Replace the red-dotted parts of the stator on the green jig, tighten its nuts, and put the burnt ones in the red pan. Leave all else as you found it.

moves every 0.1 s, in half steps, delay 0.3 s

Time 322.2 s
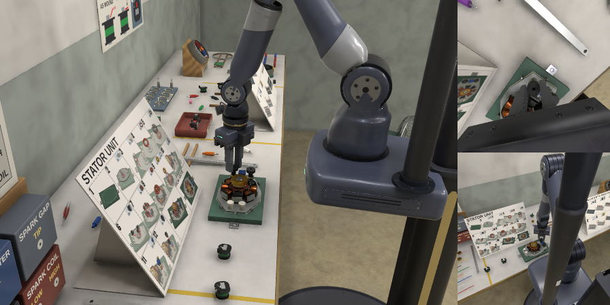C527 R506655532500600500588500547025e524513527

R502500499500620500500
R502500499498618500500
R502500499498620501500
R500500498498620501500
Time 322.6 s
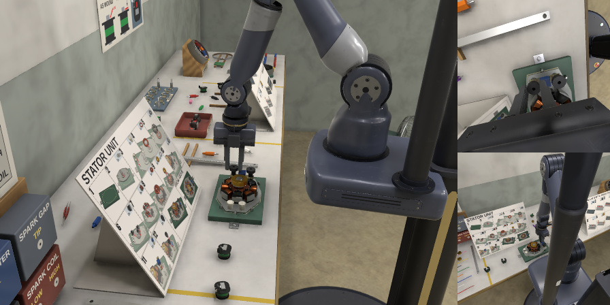C527 R506655532500600501596500471025e524513527

R500500498498620500500
R500500498498620500500
R500500498500618500500
R500500498498616500500
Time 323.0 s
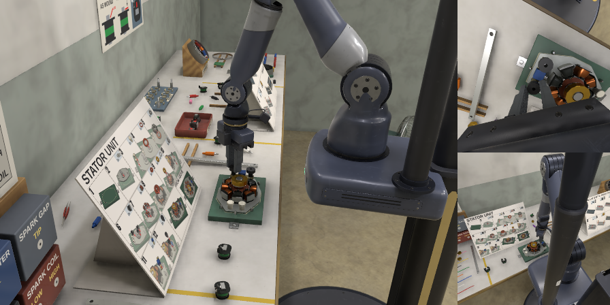C527 R506655532500600500536500407025e524513527

R500500500498616501500
R502500500500620502500
R502500500500618500500
R502500500498616500500
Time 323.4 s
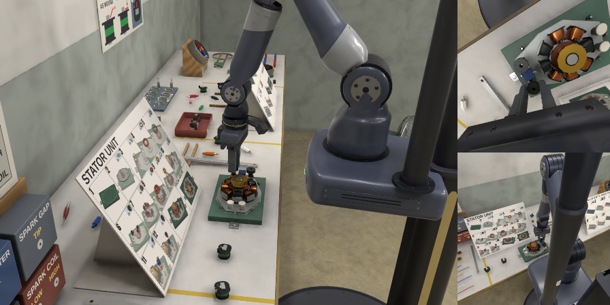C527 R506655532500600501440500420025e524513527

R502500500498618501500
R502500500500620502500
R502500500500616500500
R502500500500618500500
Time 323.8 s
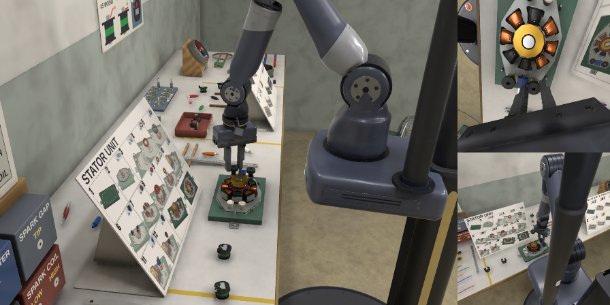C527 R506655532500600500400500496025e524513527

R502498500500620500500
R502500500498618500500
R502500500498618500500
R502500500500618500500
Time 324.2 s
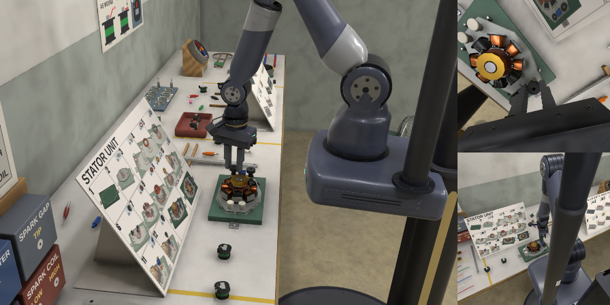C527 R506655532500600500434500575025e524513527

R502498499500564500514
R502498499500470500506
R502498500500404500500
R500500502502384500500
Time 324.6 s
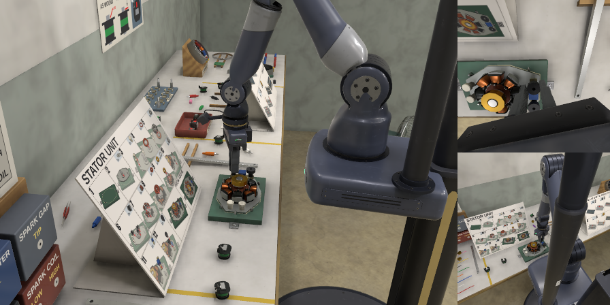C527 R507655531500600500486500599033e524514527

R500500500502382500500
R502500500500382500500
R502500500500384500500
R500498500500384500500
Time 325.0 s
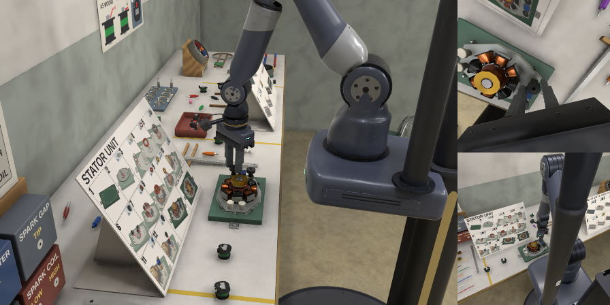C527 R506655531500600501415500553031e524513527

R500498500500380500500
R502500500500382500500
R502500500500382500500
R502500500500384500500
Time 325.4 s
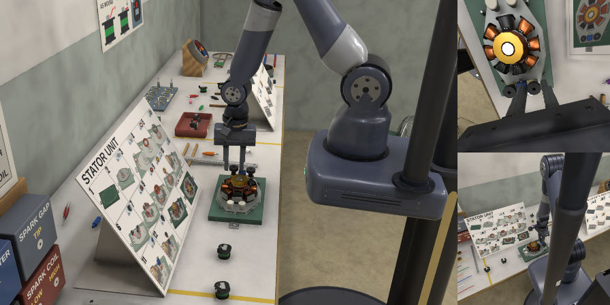C527 R506655531500600500405500467031e524513527

R502498500500382500500
R502498500500384500500
R500500500502384500500
R500500502502380500500
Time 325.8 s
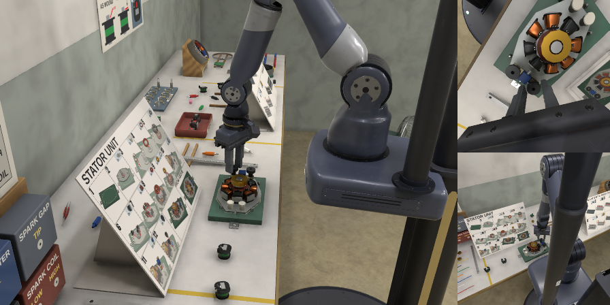C527 R507655531500600500456500410031e524513527

R502500500500382500500
R502498500500384500500
R502498500502384500500
R502500500502382500500
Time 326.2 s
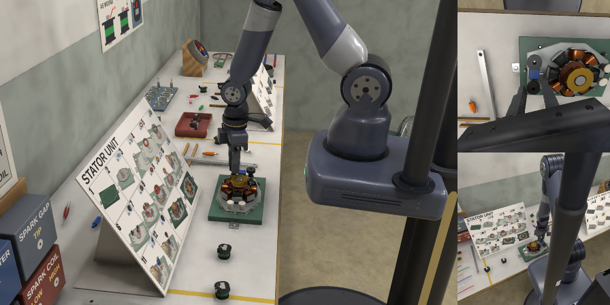C527 R506655531500600500542500409031e524514527

R500500500500380500500
R500500500500382500500
R502498500500382500500
R502498500502382500500
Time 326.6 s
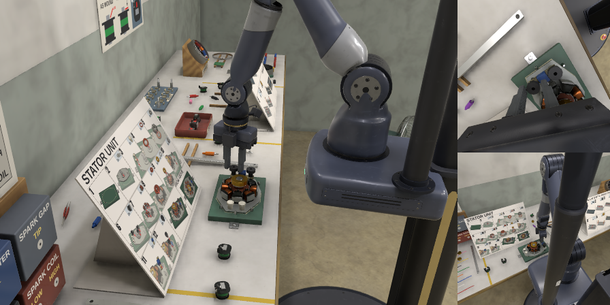C527 R506655531500600500597500476031e524514527

R502500500502384500500
R502500500500382500500
R502500500500408500500
R500498500500454500500
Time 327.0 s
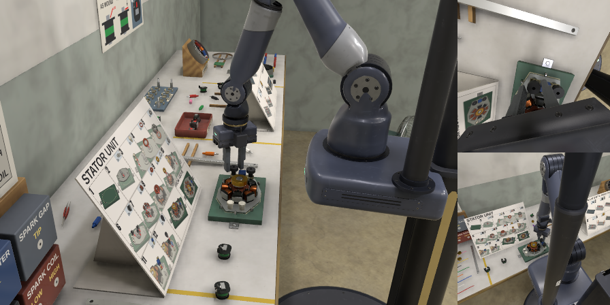C527 R507655531500600500573500568031e524513527

hold
hold
hold
R501500502500500500490
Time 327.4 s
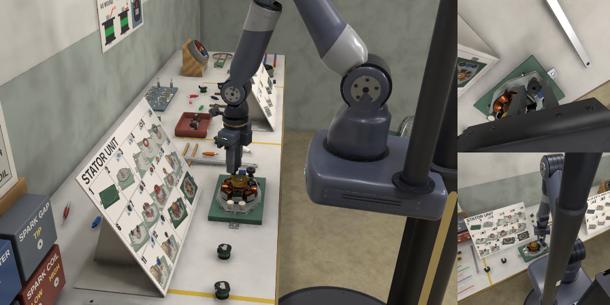C527 R506655531500600500548500588031e524513527

hold
hold
hold
R502500500500528500500
R502500500500574500500
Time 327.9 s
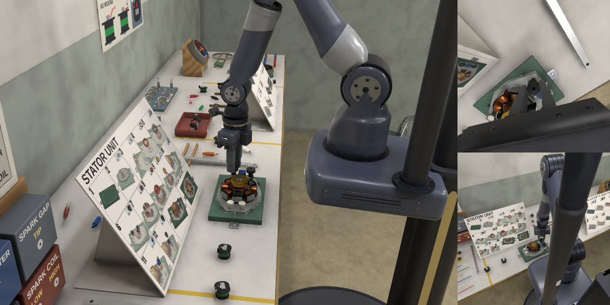C527 R506655532500600500548500588024e524513527

R502500500500608500500
R502500500500616500500
R502500500500616500500
R502500500500618500500
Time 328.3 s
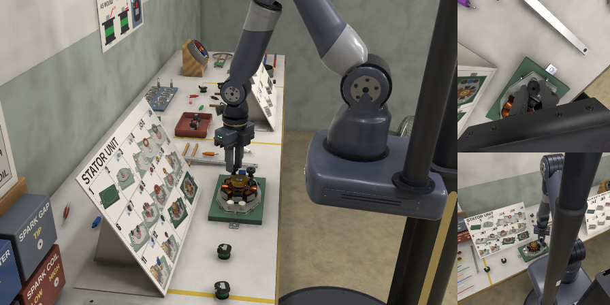C527 R506655532500600500589500545024e524514527

R502500500500616502500
R502500500500616502500
R502500500498618500500
R502500500498618500500
